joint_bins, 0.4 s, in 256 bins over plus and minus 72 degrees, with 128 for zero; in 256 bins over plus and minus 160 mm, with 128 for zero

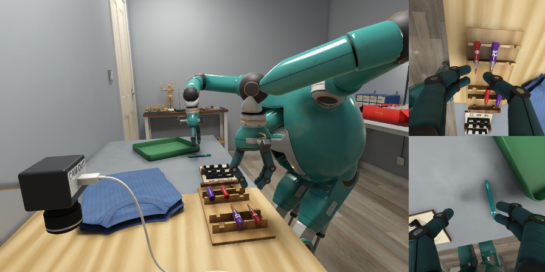R joints 103 80 -78 125 -86 81 2, 414 -222 75, -4 0 -100, -40 -92 2, 73, tips 0 -51 146, 12 40 142, -12 38 141. L joints 139 98 -121 117 -77 70 29, 436 351 111, 0 -3 -100, 98 -18 1, 21, tips 0 20 146, 12 -18 147, -12 -19 147. Torso joints 386. Base. Camera 732 878 365, -31 -93 -21, -95 32 -4

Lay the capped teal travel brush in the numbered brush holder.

120 137 125 132 118 118 104 88 128 138 118 128 117 123 128 117 125 119 127 125 124 122 120 123 41 128 128 128 128 128 128 128 128 128 129 128 128 128
